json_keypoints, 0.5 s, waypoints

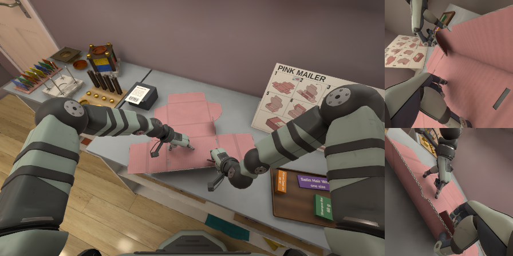R 427 -87 54, 16 5 -99, 94 30 17, 18, tips 13 14 91, 15 53 91, 5 37 62, -9 34 55. L 511 47 10, 12 2 -99, -4 100 2, 61, tips 13 11 102, 13 -90 103, 5 -36 62, -8 -34 55. Base. Head 0 54. Camera 124 0 711, 58 0 -81, 0 -100 0
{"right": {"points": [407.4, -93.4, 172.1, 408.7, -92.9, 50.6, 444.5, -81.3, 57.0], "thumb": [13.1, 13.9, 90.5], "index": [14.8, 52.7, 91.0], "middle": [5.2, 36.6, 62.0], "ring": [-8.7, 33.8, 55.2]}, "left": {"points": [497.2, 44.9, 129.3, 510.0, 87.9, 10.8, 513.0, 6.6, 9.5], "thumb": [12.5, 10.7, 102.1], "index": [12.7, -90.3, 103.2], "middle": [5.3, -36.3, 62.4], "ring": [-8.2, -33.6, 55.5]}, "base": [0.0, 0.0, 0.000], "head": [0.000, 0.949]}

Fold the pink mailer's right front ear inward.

{"right": {"points": [402.3, -90.7, 170.6, 408.8, -88.6, 50.0, 434.6, -80.9, 54.7], "thumb": [13.8, 21.4, 89.6], "index": [16.1, 46.2, 89.2], "middle": [5.3, 36.6, 56.7], "ring": [-8.7, 33.8, 51.0]}, "left": {"points": [490.5, 46.7, 110.1, 502.0, 82.8, -8.6, 502.3, 16.1, -10.1], "thumb": [8.7, 3.8, 103.1], "index": [23.0, -88.3, 103.2], "middle": [5.1, -36.3, 62.9], "ring": [-8.3, -33.9, 56.4]}}
